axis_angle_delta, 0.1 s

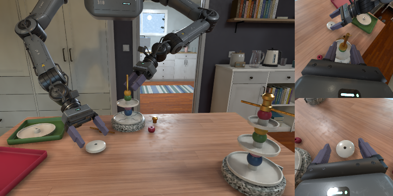R 598 -113 876, 62 55 -56, 66 -75 0, 88. L 426 37 1006, 35 -68 -64, -89 -46 0, 43. Base. Camera 1161 -49 1186, -93 20 -30, 21 98 1

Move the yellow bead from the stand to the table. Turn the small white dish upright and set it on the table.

right position: 0.5 0.5 -1.7
left position: 0.6 -1.2 -1.0; rotation: 0.28 -0.12 0.95 0.1
base: 0.0 0.0 0.0
